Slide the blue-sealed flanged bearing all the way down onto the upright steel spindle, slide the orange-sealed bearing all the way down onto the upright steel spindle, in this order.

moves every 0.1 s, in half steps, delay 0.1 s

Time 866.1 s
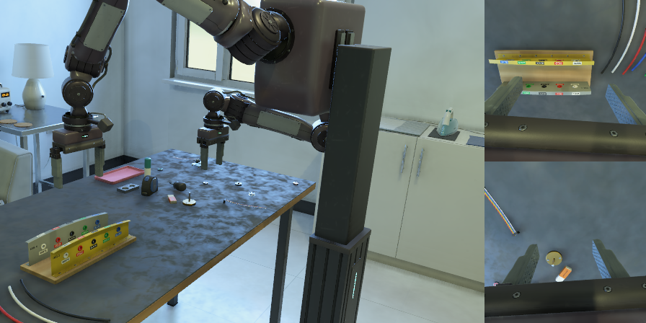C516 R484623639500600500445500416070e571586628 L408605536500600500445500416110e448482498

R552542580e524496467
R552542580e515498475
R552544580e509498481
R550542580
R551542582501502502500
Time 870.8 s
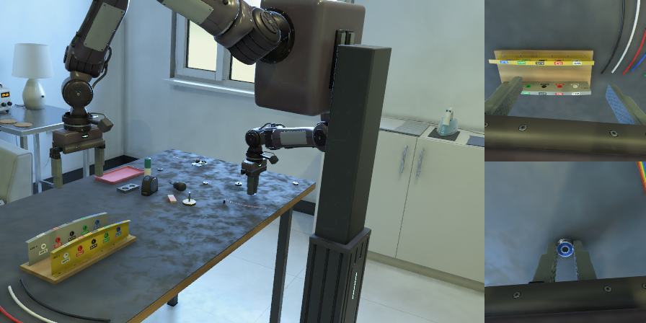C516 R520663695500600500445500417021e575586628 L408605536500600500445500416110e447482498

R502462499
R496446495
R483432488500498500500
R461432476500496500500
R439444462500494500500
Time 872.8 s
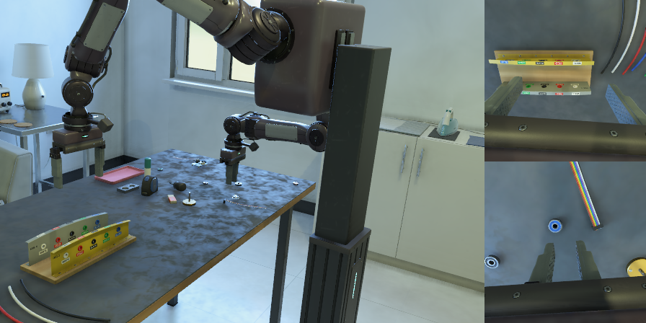C516 R500651683500600500452500412034e570586628 L408604536500600500445500416110e448482498

R521542508
R517542508
R511538506
R505532502
R504520500
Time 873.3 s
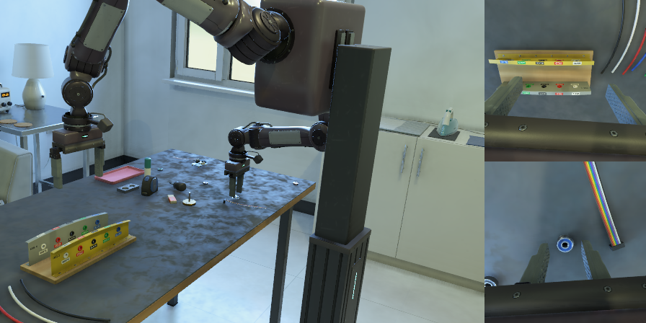C516 R504662684501600500452500412042e573586630 L408605536500600500445500416110e448482498

R503508501
hold
R502500499
hold
hold
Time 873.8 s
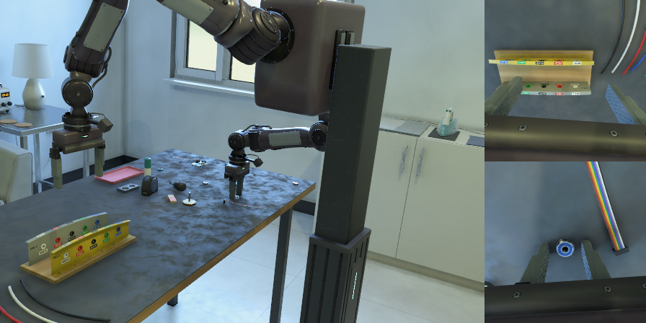C516 R504665684500600500452500412042e573586631 L408605536500600500445500416110e448482498

R503500501501500502460
R503500501501500502460
R503498501500500500460
hold
R503500501500500500470
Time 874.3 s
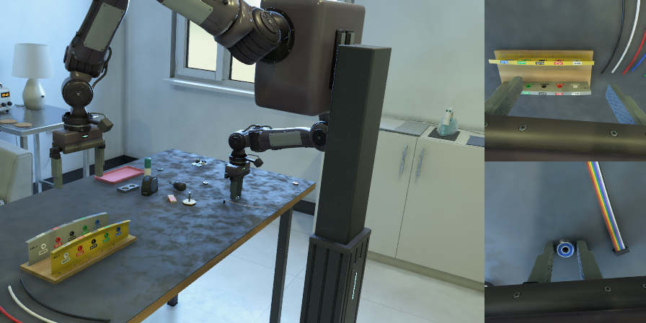C516 R504665684500600500452500412023e573586631 L408605536500600500445500416110e448482498

hold
R502498499
R502492499
R503482501
R503474501
R500466500
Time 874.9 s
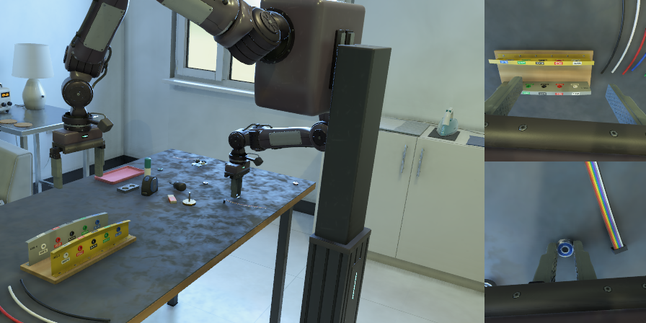C516 R504663684500600500452500412021e573586630 L408605536500600500445500416110e448482498

R496450495
R488436492
R470434483500496500500
R450440472
R431460461498494501500
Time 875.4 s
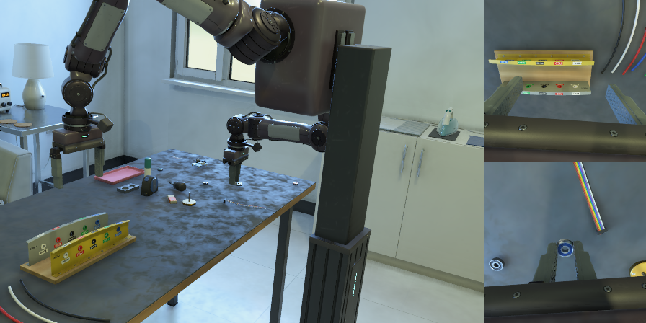C516 R500648682500600500454500411021e571586627 L408605536500600500445500416110e448482498

R421480457498494501500
R417492454500494500500
R418496456500494500500
R426498459500494500500
R435498464
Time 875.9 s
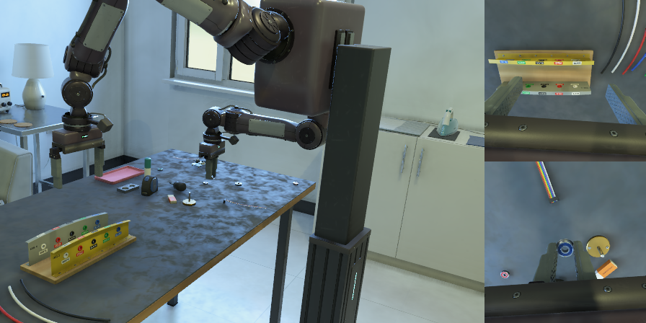C516 R478643671501600500458500409021e560586632 L408605536500600500445500416110e448482498

R448498469499498503500
R461498476499498503500
R473498484
R485498491500498500500
R494498496
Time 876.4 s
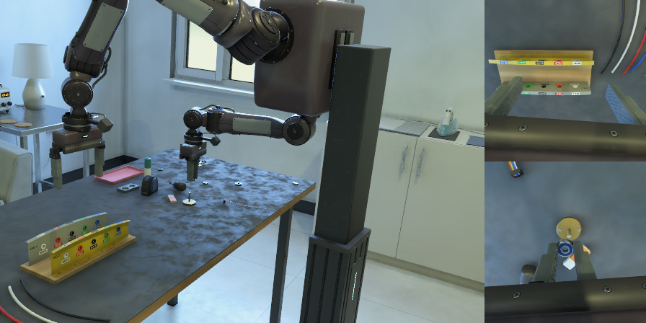C516 R464643663500600500461500408021e550584635 L408605536500600500445500416110e448482498

hold
hold
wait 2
R504522500
R504546498
R504548498
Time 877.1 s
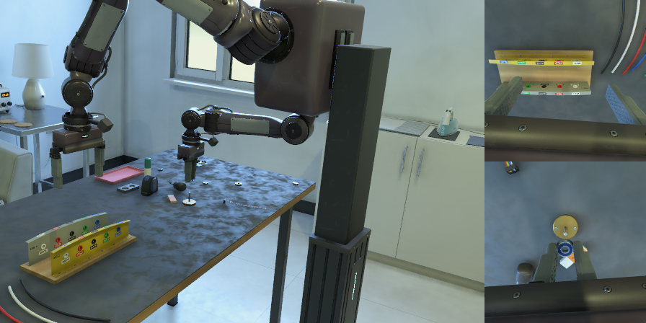C516 R463645663500600500461500408021e549584635 L408605536500600500445500416110e448482498

R503536501
R503518501
hold
hold
hold
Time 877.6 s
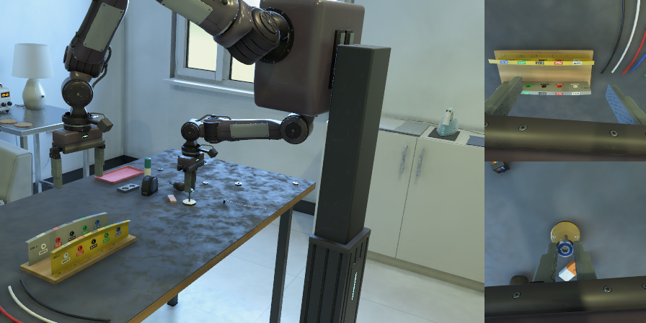C516 R463653662500600500461500408021e549584637 L408605536500600500445500416110e448482498

R502502499
R502506499
R502508499
R503508501
R503508501
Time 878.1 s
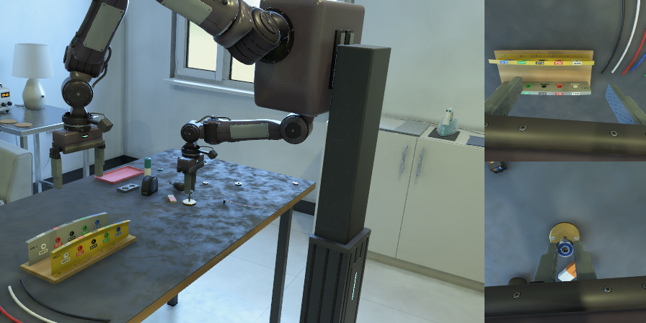C516 R463655662500600500461500408021e549583637 L408605536500600500445500416110e448482498

R503508501
R503516501
R504524500
R504526498
R502524499
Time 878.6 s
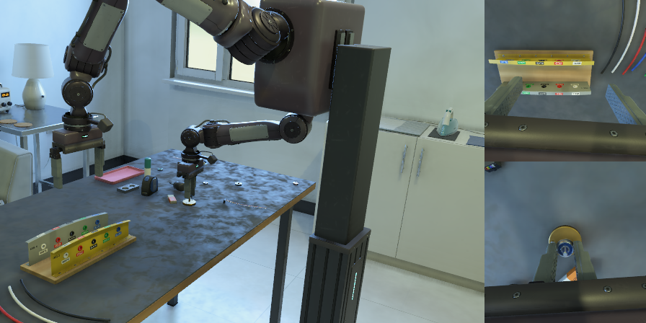C516 R463659662500600500461500408021e548583638 L408605536500600500445500416110e448482498

R503518501
R503508501
R503502501
hold
hold
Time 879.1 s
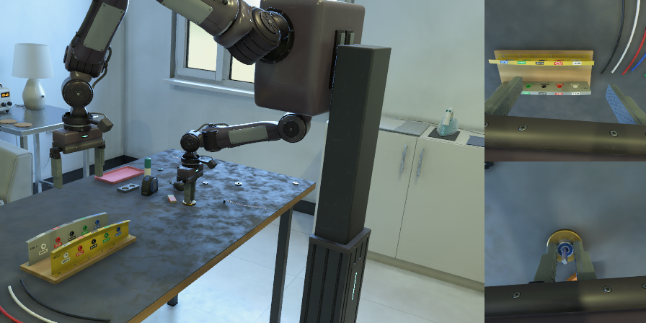C516 R463663662500600500461500408021e547583638 L408605536500600500445500416110e448482498

hold
R503500501500500500521
hold
hold
hold
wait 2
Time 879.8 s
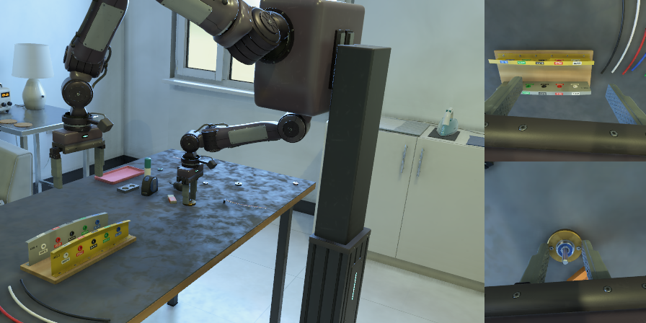C516 R463663662500600500461500408042e547583638 L408605536500600500445500416110e448482498

hold
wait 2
R503484501
R503470501
R504462500500502500500
R508458503500504500500
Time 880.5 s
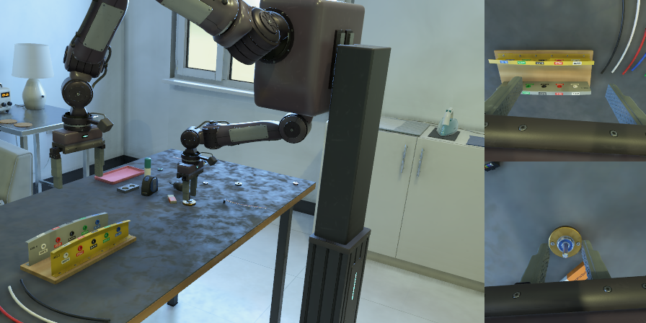C516 R463659662500600500461500408042e548583638 L408605536500600500445500416110e448482498

R525452515500506500500
R544450528500510500500
R565466545500512500500
R579486556500514500500
R585496560500518500500
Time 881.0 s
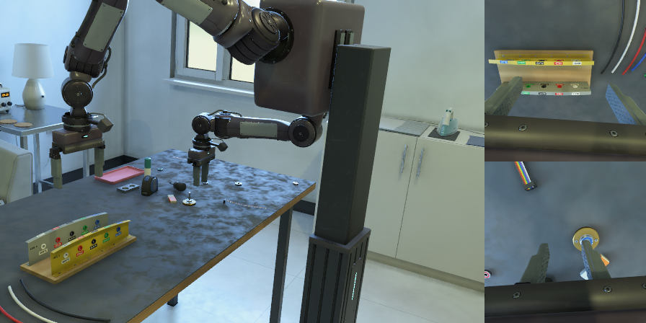C516 R474648670500600500453500412042e556585635 L408605536500600500445500416110e448482498

R585498560500518500500
R585500560500518500500
R585500560500520500500
R586500562500522500500
R587500561499522498500
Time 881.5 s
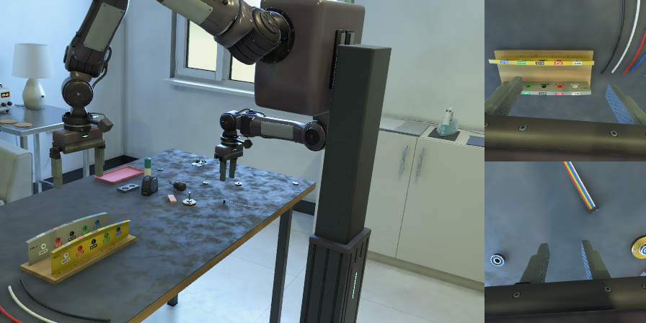C516 R498648686499600500438500422042e567586629 L408605536500600500445500416110e448482498

R587500559499522498500
R585500560500522500500
R585500560502520499500
R585500560502520499500
R586500562500522500500
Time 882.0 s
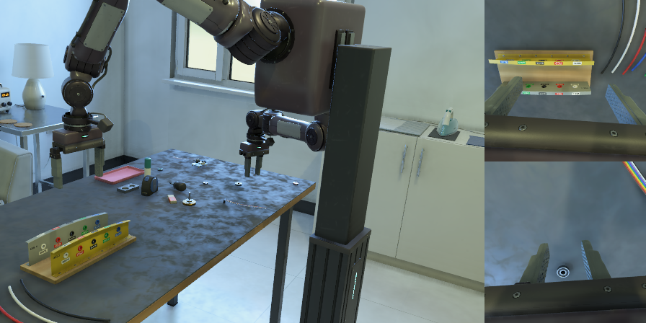C516 R521648703500600500423500436042e569586627 L408605536500600500445500416110e448482498

R586500562500522500500
R586498562502520499500
R587500561502518499500
R585500560500518500500
R584500558500516500500
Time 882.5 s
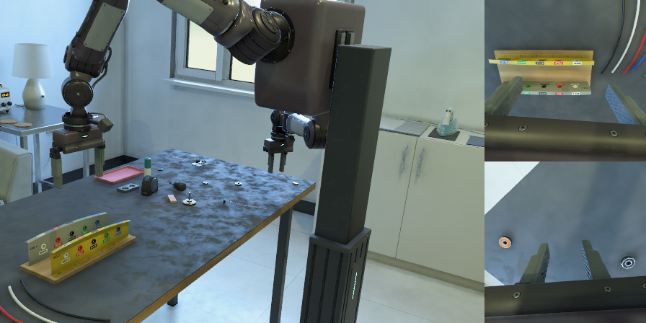C516 R545648719500600500412500452042e567586631 L408605536500600500445500416110e448482498

R578500555500514500500
R568502548500512500500
R555510539501508497500
R542514529501506497500
R527516516
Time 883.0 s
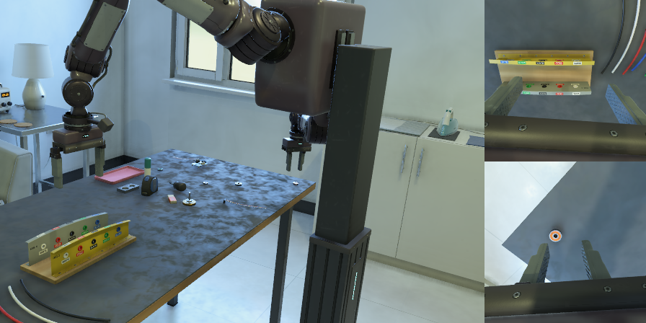C516 R563650733500600500407500462042e569585643 L408604536500600500445500416110e448482498

R515512509
R505506502
hold
hold
R502500499
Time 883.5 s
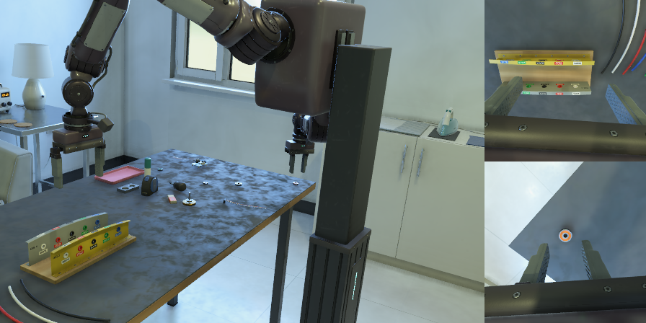C516 R565652734500600500407500463042e570585645 L408604536500600500445500416110e448482498

R502502499
R502514499
R502528499
R502538499
R501542502
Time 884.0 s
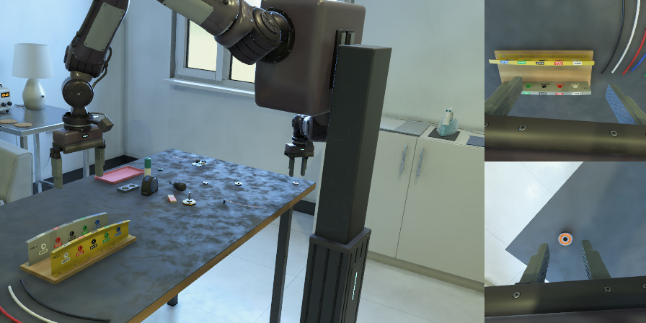C516 R565656734500600500407500463042e571584646 L408604536500600500445500416110e447482498

R500536500
R502526499
R502518499
R502508499
R502502499
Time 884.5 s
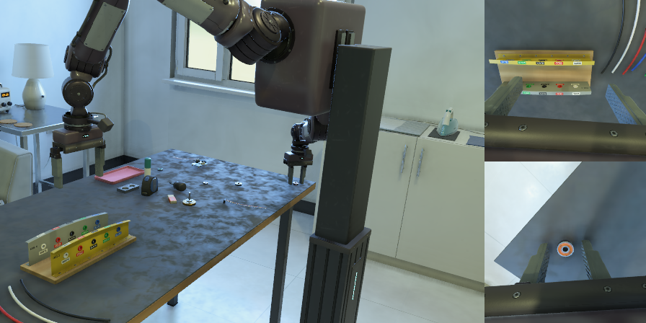C516 R565664734500600500407500463042e572584648 L408604536500600500445500416110e448482498

hold
hold
R502498499501500502460
R502498499501500502460
R502500499500500500460
hold
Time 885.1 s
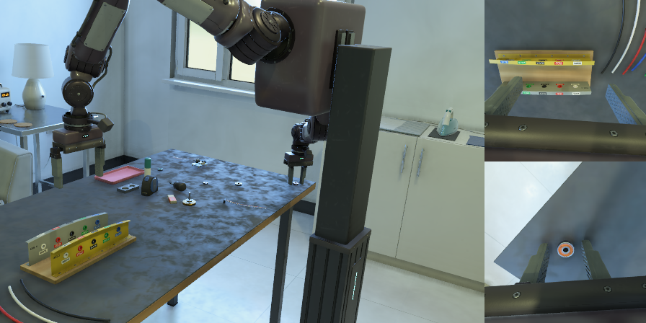C516 R565665734500600500407500463042e572584648 L408604536500600500445500416110e447482498

hold
R500498500500500500472
hold
hold
R502498499
R502490499
